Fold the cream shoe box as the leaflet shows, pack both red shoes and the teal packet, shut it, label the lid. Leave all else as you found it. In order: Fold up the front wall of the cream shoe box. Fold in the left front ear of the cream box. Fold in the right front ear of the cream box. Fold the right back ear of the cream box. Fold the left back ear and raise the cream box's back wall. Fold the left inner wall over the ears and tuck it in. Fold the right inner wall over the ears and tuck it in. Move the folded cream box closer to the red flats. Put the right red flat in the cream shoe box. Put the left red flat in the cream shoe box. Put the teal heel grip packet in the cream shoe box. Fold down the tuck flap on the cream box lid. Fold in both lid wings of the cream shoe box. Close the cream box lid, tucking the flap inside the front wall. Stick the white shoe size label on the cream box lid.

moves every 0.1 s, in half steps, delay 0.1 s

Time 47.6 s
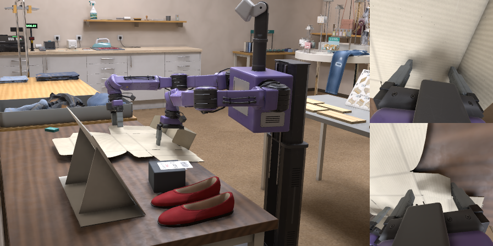C514 R417638772510597477461525589094e491585809 L482647729489599495591512540094e520578655

R518436449503500501500 L497524499503502496500
R526448434505500502500 L497524499505500491500
R535468416513500505500e498486492 L497526499504500489500e501514502
R541488405520500508500e495492480 L497526499504500489500e502522499
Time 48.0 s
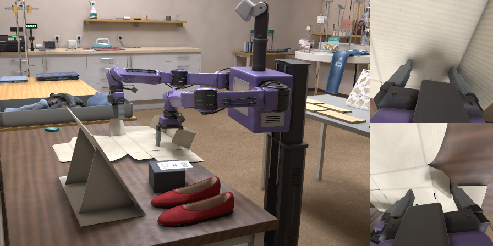C514 R420626763509597479461523589094e491580809 L482647729495600498591506540093e520579655

R542512398522498509500e492496466 L497526499503500492500
R541534400522498509486e494500461 L497524499502500495500
R534554415516500506500e493512457
R529568431511500504482e497528466
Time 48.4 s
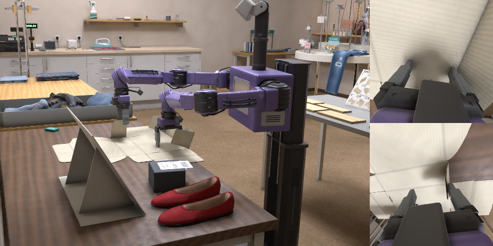C514 R428627746503600492460508591080e490579804 L482647729500600500591500540093e520581655

R517578452
R510582471500500500485
R504580485
R501564493 L497518499
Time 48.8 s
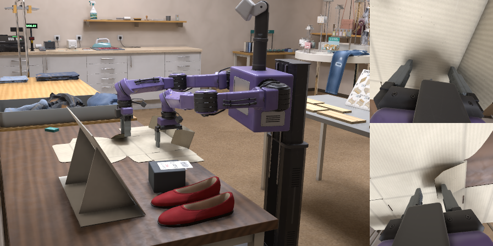C514 R432640738502600496460505591050e490584799 L482647729500600500591500540093e520581655

R493494508 L498492496
R485414529e497464517 L498458492
R481364562e500442542 L491418482
R492354586500494500540e509442560 L488388475500498500500e504460485
